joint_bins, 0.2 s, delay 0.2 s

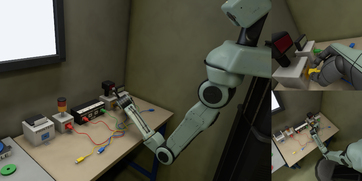R joints 26 14 111 -41 -83 103, 566 -392 47, 64 -39 -66, -54 -84 -2, 3, tips 23 40 148, 30 70 151, 8 54 76, -13 52 67. Torso joints 511. Base. Camera 283 722 666, 14 -91 -40, -98 -19 10

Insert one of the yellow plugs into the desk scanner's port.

126 128 126 123 128 136 0 125 127 128 128 129 129 128 128 128 128 128 128 128 128 128 128
